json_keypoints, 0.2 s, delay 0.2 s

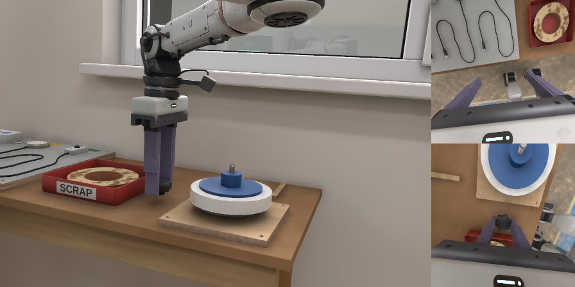R 471 -173 34, 0 0 -100, -100 -1 0, 41. L 341 185 181, 0 0 -100, 0 -100 0, 128. Base. Camera -161 -528 253, 92 36 -18, 37 -93 6
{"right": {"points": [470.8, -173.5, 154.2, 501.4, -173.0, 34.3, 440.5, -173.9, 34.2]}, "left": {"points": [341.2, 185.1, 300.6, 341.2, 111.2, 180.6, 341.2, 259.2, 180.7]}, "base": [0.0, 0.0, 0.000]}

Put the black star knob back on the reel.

{"right": {"points": [470.7, -176.5, 220.0, 481.6, -174.7, 100.1, 460.8, -177.7, 100.0]}, "left": {"points": [341.0, 185.1, 300.7, 341.1, 111.2, 180.6, 341.2, 259.2, 180.7]}, "base": [-0.1, 0.0, 0.000]}
